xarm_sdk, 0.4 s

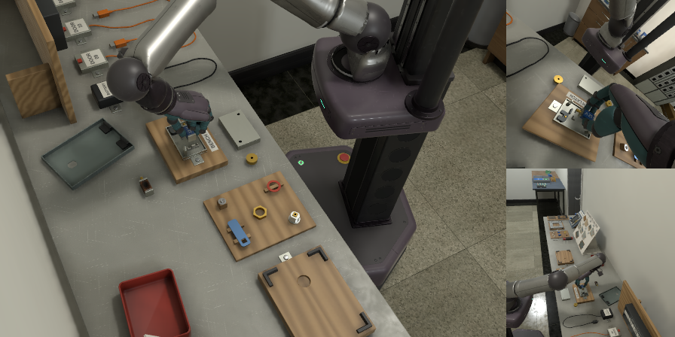R 479 184 64, 0 0 -100, -95 -32 0, 13, tips 16 32 124, 24 60 125, 7 60 125, -10 43 56, -22 42 51. Base. Camera 526 983 1013, -14 -58 -80, -99 16 6
arm.set_servo_cartesian([479.0, 184.0, 64.3, -179.9, 0.1, -71.4])
arm.set_gripper_position(115)
arm.move_thumb(15.5, 32.5, 124.1)
arm.move_index(23.6, 60.4, 125.2)
arm.move_middle(6.8, 60.4, 124.9)
arm.move_ring(-10.0, 43.4, 55.7)
arm.move_little(-21.8, 41.6, 51.1)
base.move(0.0, 0.0, 0.0)

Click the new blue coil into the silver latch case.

arm.set_servo_cartesian([478.9, 184.2, 43.7, -180.0, 0.1, -71.0])
arm.set_gripper_position(5)
arm.move_thumb(17.3, 49.2, 118.1)
arm.move_index(22.3, 51.9, 122.3)
arm.move_middle(6.1, 53.2, 121.7)
arm.move_ring(-10.4, 42.9, 55.7)
arm.move_little(-21.4, 41.6, 51.1)
